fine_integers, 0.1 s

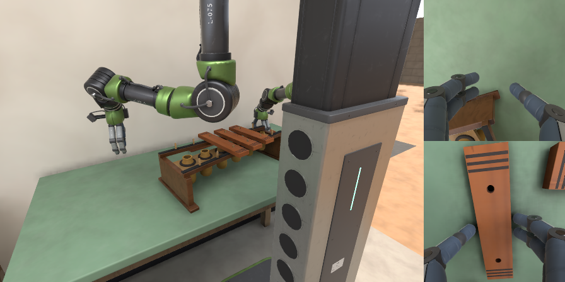R 549 -305 17, 0 0 -100, -100 -5 0, 54, tips 0 -36 145, 12 35 147, -12 35 147. L 381 440 172, 0 0 -100, 96 -27 0, 44, tips 0 31 146, 12 -30 147, -12 -30 147. Base. Camera -420 466 475, 84 -40 -38, -45 -89 -4
54883,-30541,1716,-22699,21694,-63,5404,0,-3614,14522,1151,3488,14671,-1152,3511,14670,38138,43965,17171,-24979,-18986,-17,4355,0,3090,14595,1152,-2995,14706,-1152,-2956,14673,0,0,0

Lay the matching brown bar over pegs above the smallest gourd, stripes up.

54876,-30582,1664,-22698,21695,-61,4497,0,-3184,14519,1151,3061,14668,-1152,3073,14667,38123,43971,17181,-24985,-18989,-14,4357,0,3082,14599,1152,-3044,14699,-1151,-2967,14666,1,1,1
